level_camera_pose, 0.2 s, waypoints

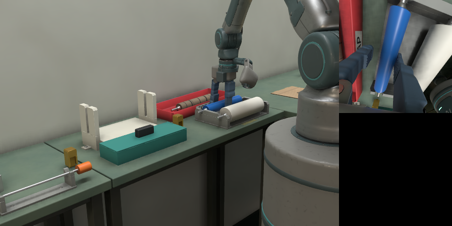R 200 420 1418, 0 100 0, 67 0 -74, 53. Base. Camera 454, -1 30 96, 100 3 0
R550605605500600500567500426053 B500500500

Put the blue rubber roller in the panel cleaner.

B499500500
